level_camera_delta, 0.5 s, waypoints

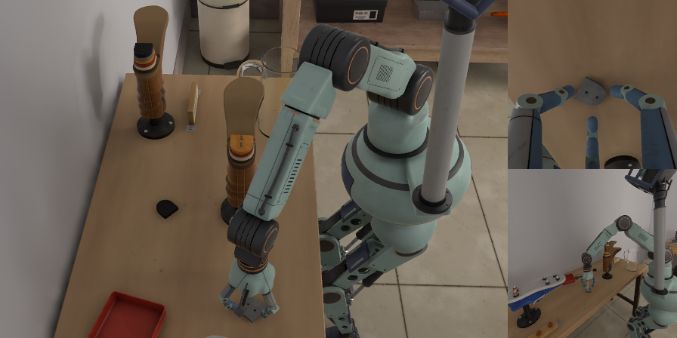R 7 1108 626, 0 100 0, -72 0 70, 60, tips 0 -38 146, 33 19 147, -33 19 147. Base. Camera 1144, 1 74 67, 100 -1 0

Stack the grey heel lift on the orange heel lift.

R501516500500500500501t500500500i500500500 B500500500
